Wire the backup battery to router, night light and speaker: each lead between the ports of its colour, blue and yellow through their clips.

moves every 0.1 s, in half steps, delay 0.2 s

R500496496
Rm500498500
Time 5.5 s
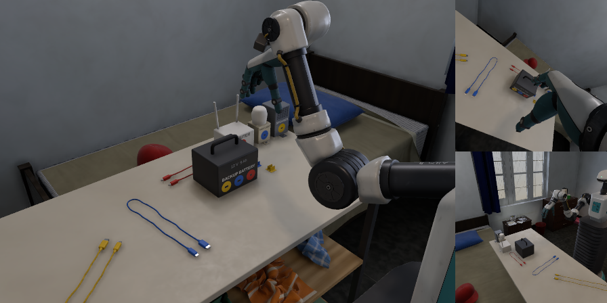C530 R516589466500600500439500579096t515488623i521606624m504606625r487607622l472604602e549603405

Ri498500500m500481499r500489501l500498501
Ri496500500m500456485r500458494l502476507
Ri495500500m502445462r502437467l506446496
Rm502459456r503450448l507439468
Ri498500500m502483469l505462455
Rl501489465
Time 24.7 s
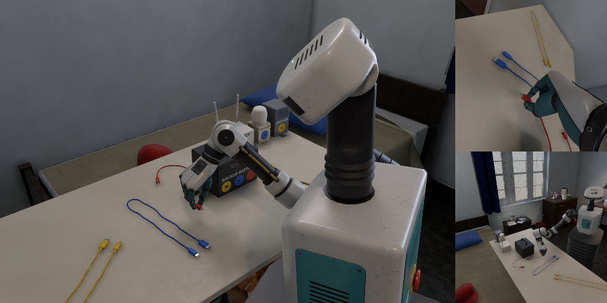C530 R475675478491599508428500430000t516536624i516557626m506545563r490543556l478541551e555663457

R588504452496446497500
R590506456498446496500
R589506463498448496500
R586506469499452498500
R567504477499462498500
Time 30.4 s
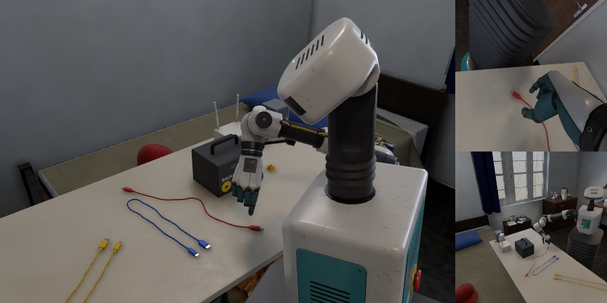C530 R512668471499600501476501403025t515519625i515574626m506544574r490540566l479539560e590631474

R475460564493574483500
R475462564491574484500
R475462564490574485500
R477462563487574489500
R477462563485574490500
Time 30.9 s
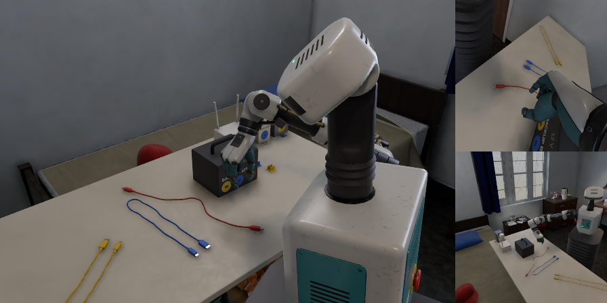C530 R506659487513599492422505437025t515519625i515574626m506544574r490540566l479539560e586629476

R480462563485574492500
R479462562485574492500
R482462562484576495500
R481462561483574498500
R483462561483574502500
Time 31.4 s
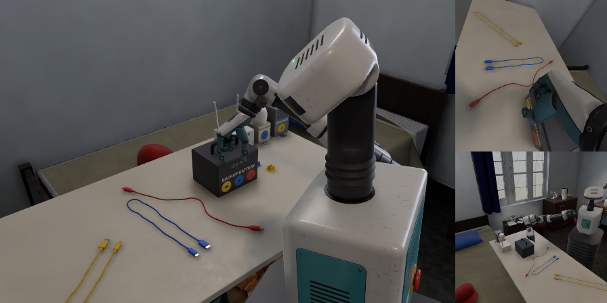C530 R500649504509595470400509498025t515519625i515574626m506544574r490540566l479539560e581629478

R482464560484572504500
R485464556485570506500
R484466550487566505500
R489472538489552506500
R492482523493534504500
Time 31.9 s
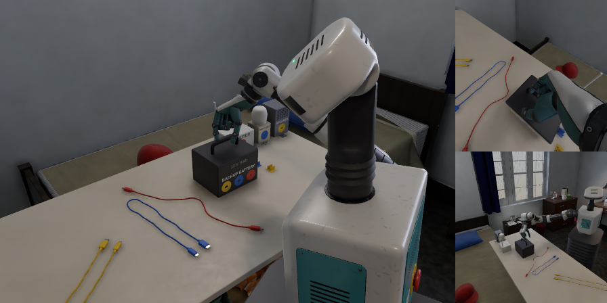C530 R494641519483589457419512557025t515519625i515574626m506544574r490540566l479539560e578628479

R497490511496518502500
hold
hold
hold
hold
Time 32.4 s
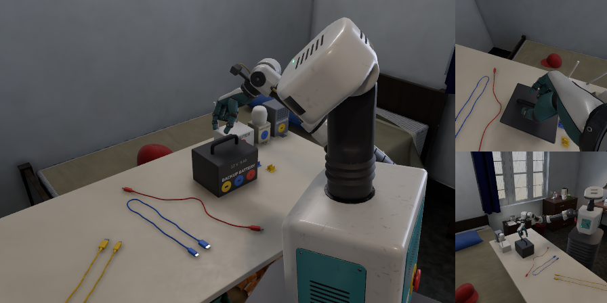C530 R491637526469586459437514577025t515519625i515574626m506544574r490540566l479539560e576629479

R502496495
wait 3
Rt500499500i500502500m500500501
Rt500493501i501510501m500501509r500499505l500499501
Rt500482501i502520501m499514534r499499523l501497513
Rt500474499i503523499m498537546r497527550l499509538
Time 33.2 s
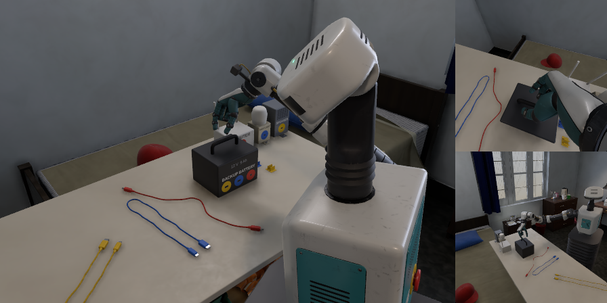C530 R491637526469586459437514577025t515519624i515574626m506544575r490540566l479539560e577629479

Rt500476498i502518498m498557538r497555550l494542546
Ri504513497m499543516r498564528l491563528
Rm500525501r500536506l494551506
Rm500512499r500518497l499526494
Rr500507498l501510495
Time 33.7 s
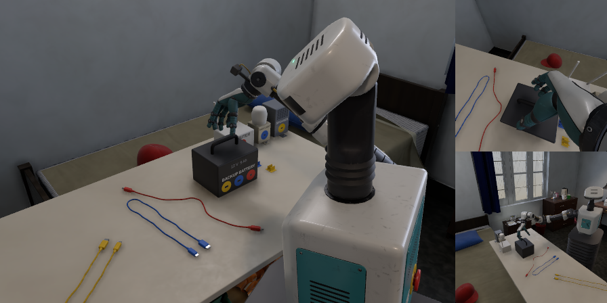C530 R491637526469586459437514577095t515489623i519603625m504595626r487588624l473576610e576629479

hold
hold
Rl499503498
hold
hold
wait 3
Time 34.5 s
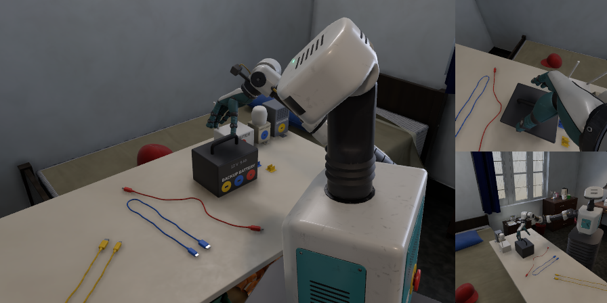C530 R491637526469586459437514577096t515488623i521603625m504607625r487606621l472601604e576629479

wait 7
R503504496t500510501i500496500m500493500r500493500l500494503
R503514496503500501500t500516501i500489500m500487500r500487500l500489505
R504528498t500515501m500487500r500487500l500489504
R502536499t500513500i500493498m500487500r500487500l500489502
R502538499500502500500t500513500i500491499m500488500r500487500l500488501
R501534497t500512500i500487500m500488500r500487500l500495500
R501524497t500505500i500487500m500489500r500495500l500496500
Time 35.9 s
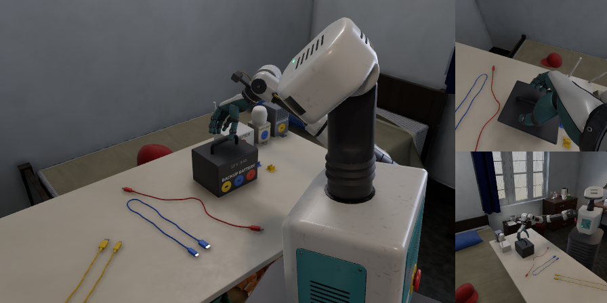C530 R492643526469586460437513577071t515505624i521591625m504592625r487591621l473587609e580630478

R501516497t500503500i500495500m500495500r500495500
Rt500499500m500501500l500498500
Rt501512499i500494500m500498500
Rt500502500i500498500
Rt501512498i500493499m500495499r500495500l500495500
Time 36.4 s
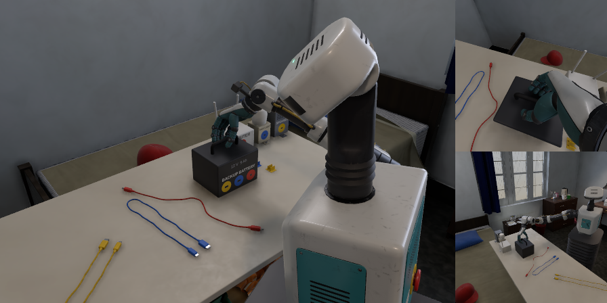C530 R492649526468586460438513577048t515516624i521578625m504579625r487578621l473579609e581631476

Rt500502500i500496500m500496500l500496500
Rt500503500m500496500r500495500l500496500
Rt499500501i500497501m500496501r500495500l500495500
Rt500502500i500496500m500496500r500495500
Rt500503500i500495500m500495500r500495500l500495500
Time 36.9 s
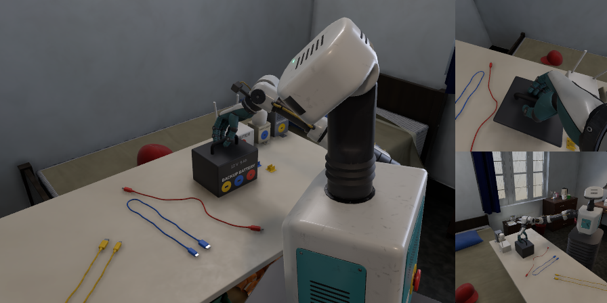C530 R492649526468586460438513577033t515525624i521571625m504573625r487573621l472575609e581631477

Rt500503500i500495500m500495500r500495500l500495500
Rt500503500i500495500m500495500r500495500l500495500
Rt500503500i500495500m500495500r500495500l500495500
Rt500503500i500495500m500495500r500495500l500494500
Rt500503500i500495500m500495500r500495500l500494500
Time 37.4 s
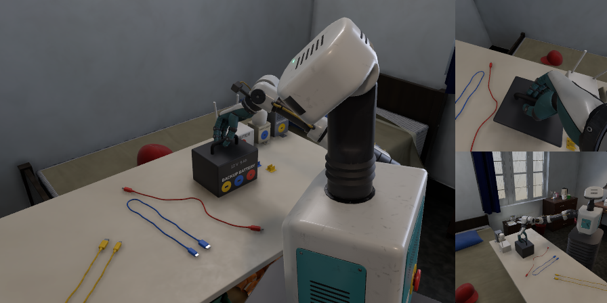C530 R492649526468586460438513577023t515528624i521564625m504566625r487565621l472567609e581631477

Rt500503500i501495500m500495500r500495500l500494500
Rt500504500i500494500m500495500r500495500l501494500
Rt500504500i500500499m500495500r500495500l501494500
Rt499504500i500500499m500495500r500495500l500495500
Rt499504500m500495500r500495500
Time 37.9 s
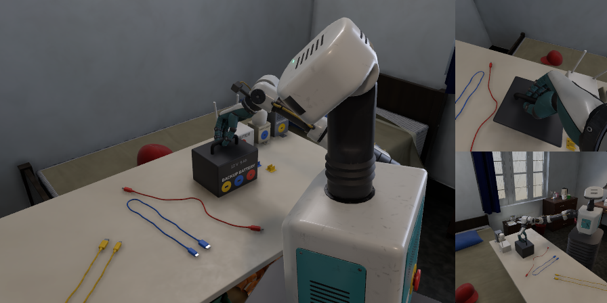C530 R492649526468586460438513577011t516532624i521558626m504558625r487557621l472558609e581631477

Rt500504500m500495500r500497500
Rt500504499i500498499m500499499
Rt503523490i499487495m501495496
Rt506539478i498477490m501490494
Rt508546469i498473486m501487493
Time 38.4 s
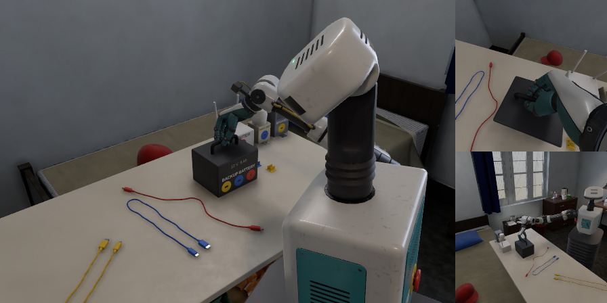C530 R492649526469586460438513577005t515536625i521559625m504552626r487551622l472553610e581631477

Rt507543470m501489494
Rt506543470i494472485r500499500l501496499
Rt506542472i496471485m500492496
Rt506540473m499491495l502496498
Rr500499500l502497499
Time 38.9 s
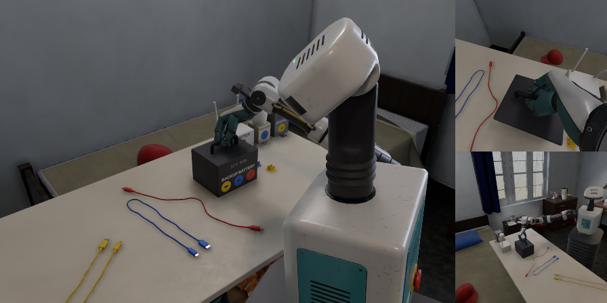C530 R492650525469586459438514577000t516543622i522558625m506548623r487551622l472553610e582631476

Ri498471484m501493496
hold
R499484503
R497480504503504501500
R494476506503510501500
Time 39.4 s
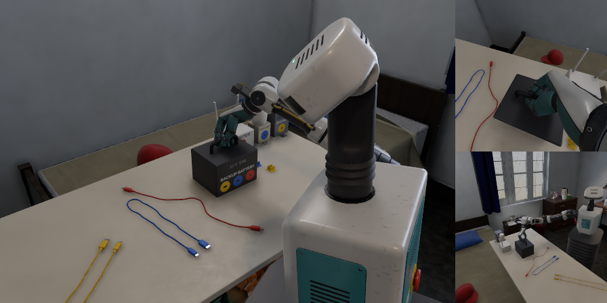C530 R492651525469586459438514577000t517544622i521557625m507547623r487549622l473551609e582631476

R490472510501518502500
R485470518502528504500t506541471i498473486m498491494l499499500
R480468522504536503500
R478468523505540502500
R477468521504540503500
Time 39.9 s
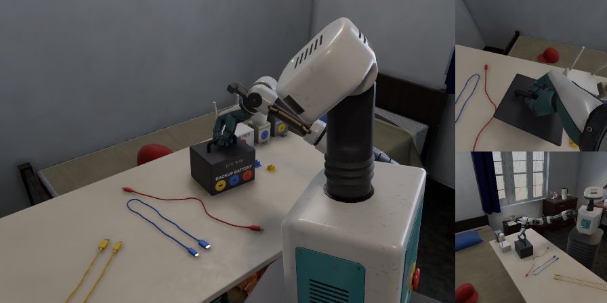C530 R489651528465586462446515583000t517544622i521557625m506548623r487549622l474551609e579635476

R476468518504538503500
R476470515505538502500
R479470516504538500500
R482468517504538500500
R483470519505540502500
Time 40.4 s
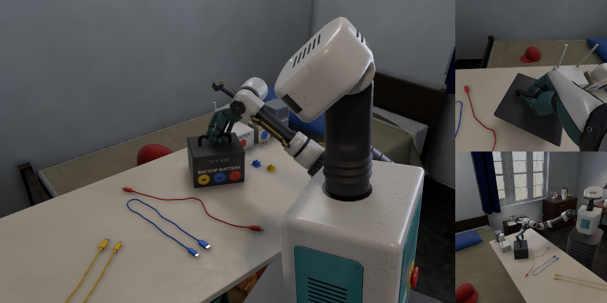C530 R483650534455586476477515596000t516545621i521559626m503546622r487549622l472552610e564645473

R484470520505540502500
R487468523504538500500
R488470525504538500500
R491470525504538500500
R494468526504538500500
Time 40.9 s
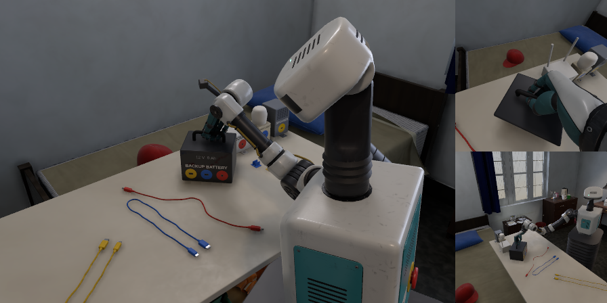C530 R477650540450586493511515598000t516545621i521559626m503546622r487549622l472552610e545650468

R496468527504540500500
R499470528504540500500
R502468529504538500500
R503468530504538500500
R504468532504540500500
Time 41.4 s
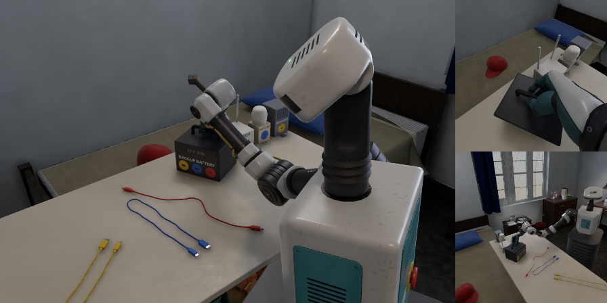C530 R474650549450586510543515589000t516545621i521559626m503546622r487549622l472552610e530647464

R506468531504540500500
R507468530504536498500
R508470527504530498500
R511470521504522500500
R517472514503514501500
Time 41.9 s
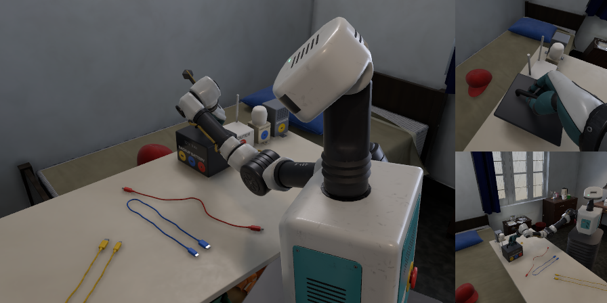C530 R474650559456586526570514570000t516545621i521559626m503546622r487549622l472552610e519637464

R517474507
R518476504
R515478503
R515480503
hold
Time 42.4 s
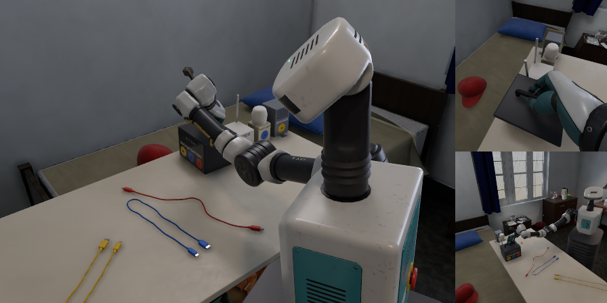C530 R476650563459586531577514563000t516545621i521559626m503546622r487549622l472552609e516632466

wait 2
R513482500
R513484500
R513486500
hold
R514486501501502497500
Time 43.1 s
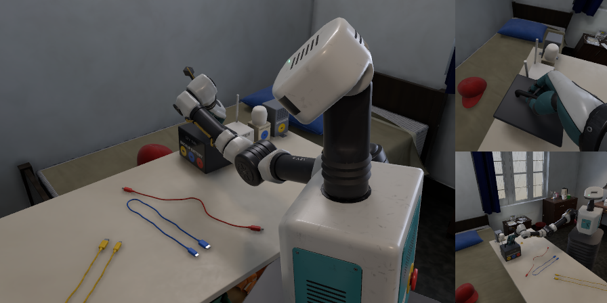C530 R476650563459586531577514563000t516545622i521558625m503545621r487549622l472552609e516632466

hold
hold
R513486500
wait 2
R503494496500500500500
hold
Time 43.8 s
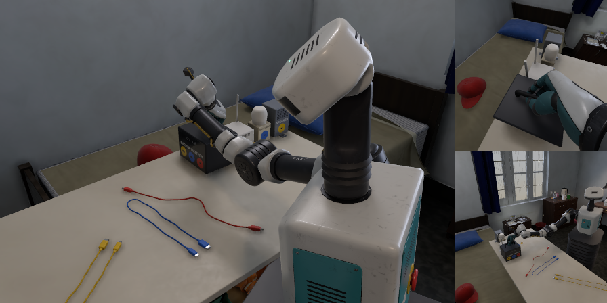C530 R476650563459586531577514563000t516544622i521558625m503545621r487549622l473552609e516632466

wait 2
Rt506537476i498474487m502494497
Rt502518492i499488496m501497499l500499500
Rt500499500i500501500m500501500l500501500
R509492495t500498500i500503500m500503500r500503500l500503500
Rt500497499i500504499m499504499r500505500l500504500
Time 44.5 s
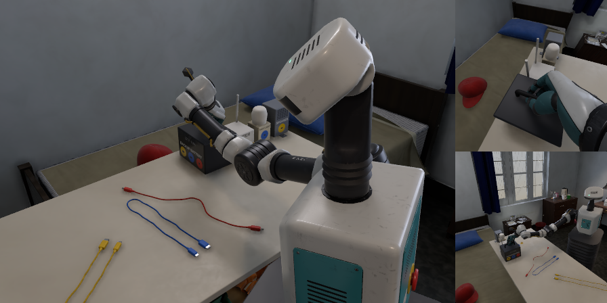C530 R475651563459586531576514563000t516544622i521558626m503545622r487549622l473551609e516632466

Rt500491500i500510499m498516501r500516500l500512500
Rt500489501m500516501r500514501
Rt500489501i500504500m501517501r500509500l500507500
Rt500493501m502508502r500505500l500508500
R503492496499500498500t500495500i500501500m502506501r500506500l500509500
